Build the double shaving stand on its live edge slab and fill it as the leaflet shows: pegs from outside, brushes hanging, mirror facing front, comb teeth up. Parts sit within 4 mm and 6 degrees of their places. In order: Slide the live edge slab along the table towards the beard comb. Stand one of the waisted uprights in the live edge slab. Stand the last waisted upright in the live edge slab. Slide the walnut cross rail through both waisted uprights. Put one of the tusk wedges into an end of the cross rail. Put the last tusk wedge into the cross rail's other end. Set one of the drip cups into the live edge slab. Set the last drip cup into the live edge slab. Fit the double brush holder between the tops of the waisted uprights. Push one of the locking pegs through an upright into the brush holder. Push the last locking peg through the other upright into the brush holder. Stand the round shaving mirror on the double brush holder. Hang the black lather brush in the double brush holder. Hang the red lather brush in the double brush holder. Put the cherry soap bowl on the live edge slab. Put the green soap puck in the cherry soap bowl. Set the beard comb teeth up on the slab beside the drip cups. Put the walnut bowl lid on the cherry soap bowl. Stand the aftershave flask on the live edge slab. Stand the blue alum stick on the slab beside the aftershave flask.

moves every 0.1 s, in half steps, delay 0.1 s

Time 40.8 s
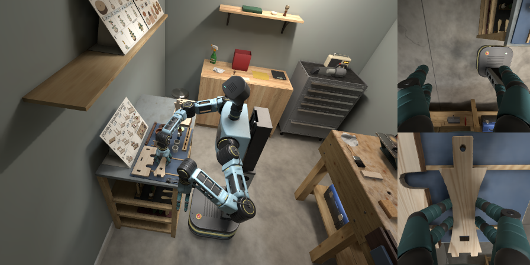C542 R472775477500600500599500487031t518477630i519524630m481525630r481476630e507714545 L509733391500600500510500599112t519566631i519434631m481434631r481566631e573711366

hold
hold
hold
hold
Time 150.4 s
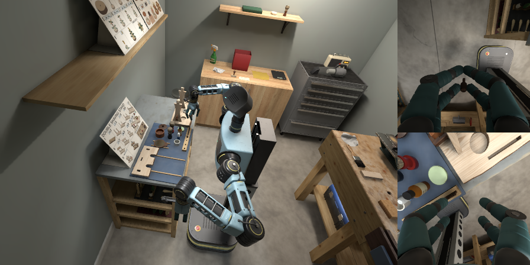C542 R515752570504600497568500573051t519467632i519533631m481534631r481467631e586695591 L508732367500600499510501600000t519506630i519493630m481487631r481512631e574703340

R466508358496552499500
R457516361498552500500
R449524366498552500500
R442532372498550500500e363528484
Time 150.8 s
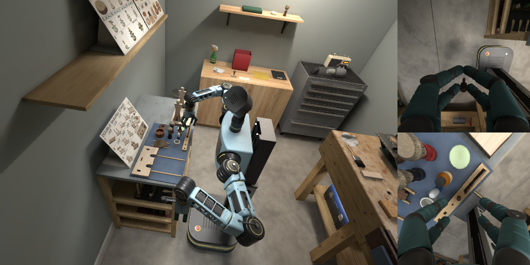C542 R508754549503600496586499551051t519467632i519533631m481534631r481467631e573698593 L508732367500600499510501600000t519506630i519493630m481487631r481512631e574703340

R436542383498548502500e370530473
R434548399498546502500
R441548422498540502500
R455540446498530502500
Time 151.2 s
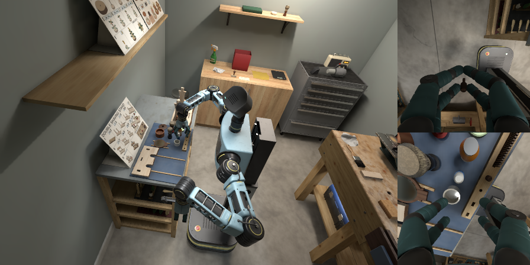C542 R495763528502600494598499521051t519467632i519533631m481534631r481467631e545705587 L508733367500600499510501600000t519506630i519493630m481487631r481512631e574703340

R474524470498518502500
hold
R498502498
hold
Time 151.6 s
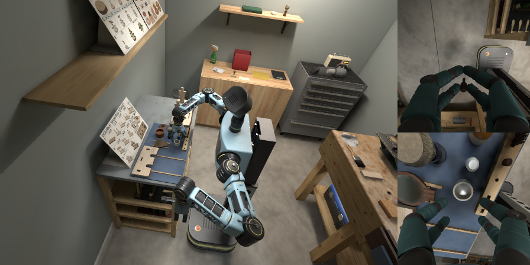C542 R492766524502600494599499514051t519467632i519533631m481534631r481467631e541707585 L508733367500600499510501600000t519506630i519493630m481487631r481512631e574703340

hold
hold
R502500500
hold
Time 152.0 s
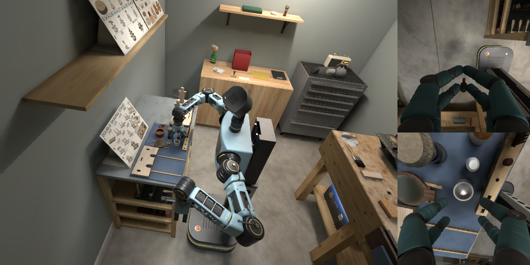C542 R491766524501600493599500514051t519467632i519533631m481534631r481467631e541707585 L508733367500600500510500600000t519506630i519493630m481487631r481512631e574703340

R504500502
hold
R502500502
hold
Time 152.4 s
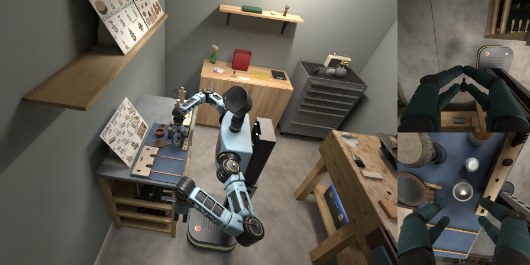C542 R492766524501600493599500514051t519467632i519533631m481534631r481467631e541707585 L508733367500600500510500600000t519506630i519493630m481487631r481512631e574703340

hold
R500516500
R500532500
R500544502
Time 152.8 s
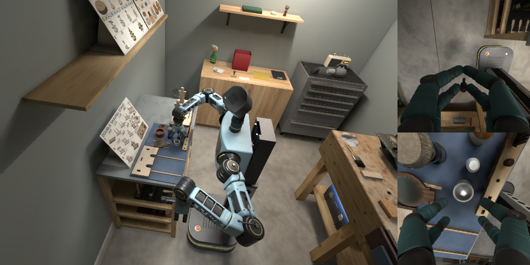C542 R491767524501600493599500514051t519467632i519533631m481534631r481467631e541707585 L508733367500600500510500600000t519506630i519493630m481487631r481512631e574703340

R500542502
R502540502
R502532500
R502520500
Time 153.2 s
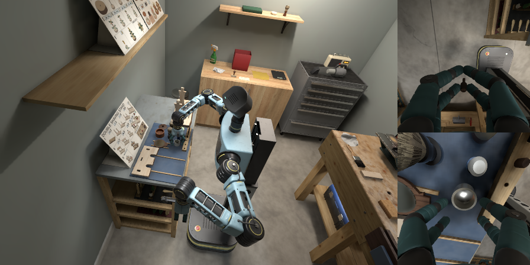C542 R491775524501600493599500514051t519467632i519533631m481534631r481467631e541710584 L508733367500600500510500600000t519506630i519493630m481487631r481512631e574703340

R502508500
hold
Rt500505500i500495500m500495500r500505500
hold
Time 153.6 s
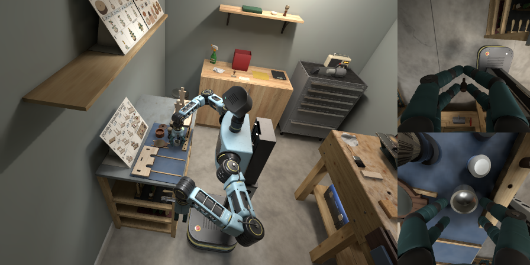C542 R491777524501600493599500514050t519467632i519533631m481534632r481467631e541711584 L508733367500600500510500600000t519506630i519493630m481487631r481512631e574703340

R502500500t500506500i500495500m500495500r500505500
Rt500503499m500496499
Rt500508498i500488498m500488497r500512498
Rt500512496i500481495m500482495r500518495
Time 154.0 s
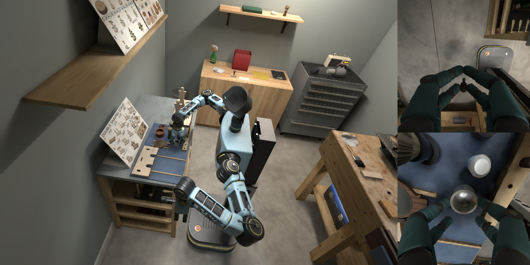C542 R491777524501600493599500514040t519473631i519529631m481526631r481474631e541711584 L508733367500600500510500600000t519506630i519493630m481487631r481512631e574703340

R502496500t500511497i500482495m500485496r500515496
R502486500t500510498i500485496m500493498r500507498
R502474502t500507499i500489498m500502501r500497501
R502466502t500505499i500491498m500507502r500493502
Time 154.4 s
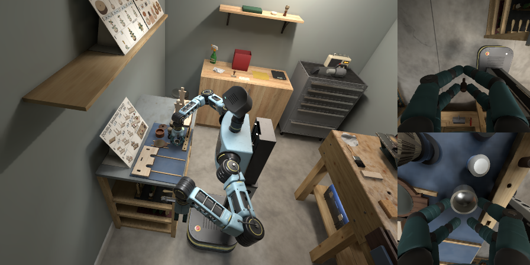C542 R491776524501600493599500514038t519474631i519528631m481513627r481487627e541711584 L508733367500600499510501600000t519506630i519493630m481487631r481512631e574703340

R502468500t500504500i500493499m500508503r500492503
R502478500t500503500i500494499m500507502r500493502
Ri500495499m500505501r500495501
Ri500496500m500504501r500496501
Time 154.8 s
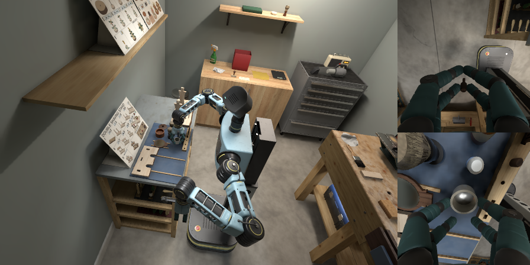C542 R491771524501600493599500514039t519473631i519528631m481521630r481479630e541709585 L508733367500600500510500600000t519506630i519493630m481487631r481512631e574703340

Rt500503500
Ri500497499m500503500r500498500
R502494500m500502500r500498500
R505474505500492500500t500502499i500497499
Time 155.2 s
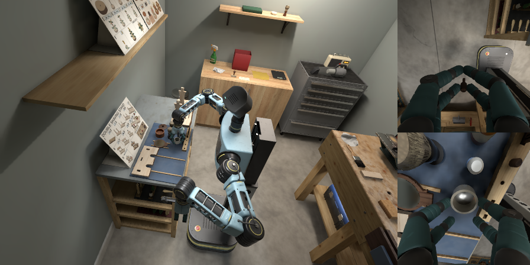C542 R491771524501600493599500514040t519473632i519529631m481525631r481476631e541709585 L508733367500600499510501600000t519506630i519493630m481487631r481512631e574703340

R510448513500482500500
R519420529500470500500r500499500
R528404546500462500500i500495499m500499500r500501500
R537404569500456500500t500504500i500492499m500497500r500503500
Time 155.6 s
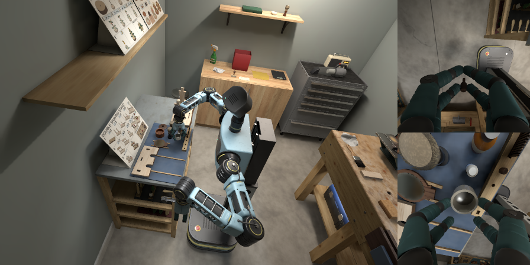C542 R493761527502600493597500526040t519473631i519529631m481525631r481474631e543706586 L508733367500600500510500600000t519506630i519493630m481487631r481512631e574703340

R545412588502452500500t500505499i500491498m500495499r500505499
R549426603502452500500m500496499
R550440613502452498500t500504499i500494499m500499500r500501500
R549456619500452498500i500495499m500502500r500498500
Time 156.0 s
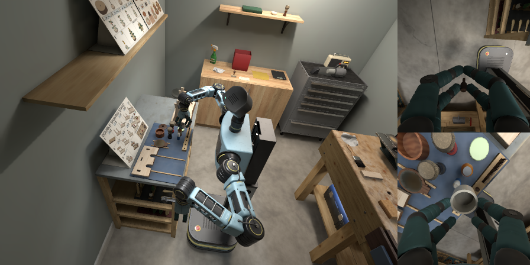C542 R502744545502600495583501555039t519473631i519528631m481521630r481479630e562699592 L508733367500600500510500600000t519506630i519493630m481487631r481512631e574703340

R548470625500452498500t500503500i500496500m500503501
R546484629502452498500t500502500r500497501
R543496633502452498500i500496500m500502501
R535508634502452498500i500496499m500502500e567496495
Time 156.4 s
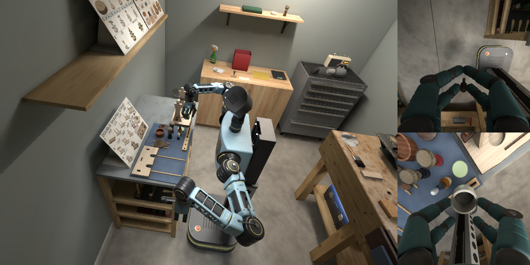C542 R509741565504600495566501575040t519473631i519529631m481524631r481476631e576697593 L508733367500600500510500600000t519506630i519493630m481487631r481512631e574703340

R527522635502452500500i500497499r500499500e551502492
R515538631504450501500r500499500
R504554626504450501500
R487570613504452501500
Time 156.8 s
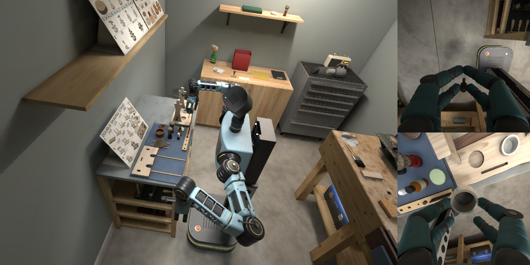C542 R513745588505600497541501591040t519473631i519529631m481525631r481475631e586696591 L508732367500600500510500600000t519506630i519493630m481487631r481512631e574703340

R473582597504454501500
R461592566504462501500
R456592531504472501500
R460580501504484502500i500496499
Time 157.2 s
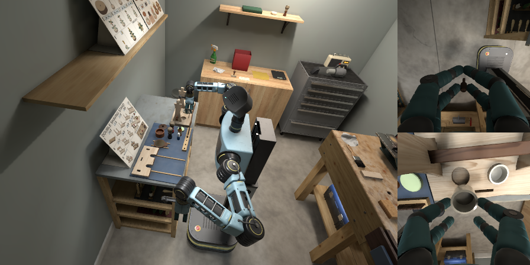C542 R508760604506600498516501599040t519473631i519529631m481525631r481475631e581697592 L508732367500600499510501600000t519506630i519493630m481487631r481512631e574703340

R470560486504492502500
R484536486
hold
Rm500499500
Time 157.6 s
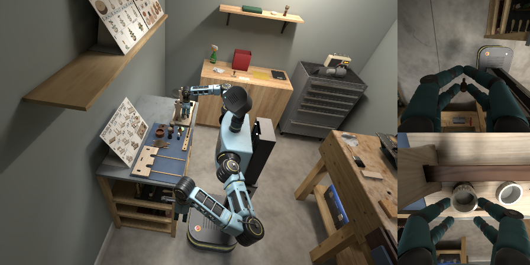C542 R503770602506600500511499599040t519473631i519529631m481525631r481475631e574699593 L508733367500600499510501600000t519506630i519493630m481487631r481512631e574703340

Rr500501499
hold
R502500500500500502500
R502504498499500508500
